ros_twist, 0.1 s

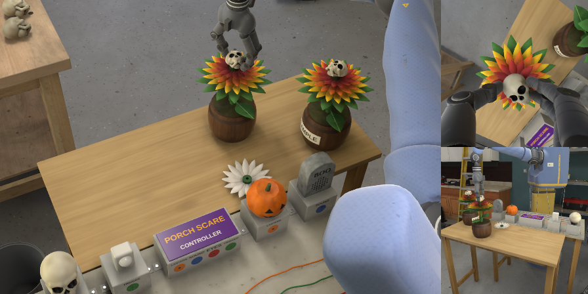R 743 -803 301, 1 0 -100, -100 9 -1, 48, tips 0 -32 177, 15 32 178, -15 43 178. Base. Camera 99 415 1499, 32 -57 -76, -86 -51 2

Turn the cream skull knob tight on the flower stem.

twist: {linear: {x: 0.001, y: -0.004, z: -0.001}, angular: {x: -0.04, y: -0.03, z: -1.82}}
gripper: {position: 0.033}
thumb: {thumb_x: 0.000, thumb_y: 0.000, thumb_z: 0.000}
index: {index_x: 0.000, index_y: 0.000, index_z: 0.000}
middle: {middle_x: 0.000, middle_y: 0.000, middle_z: 0.000}
cmd_vel: {linear: {x: 0.000, y: 0.000}, angular: {z: 0.00}}
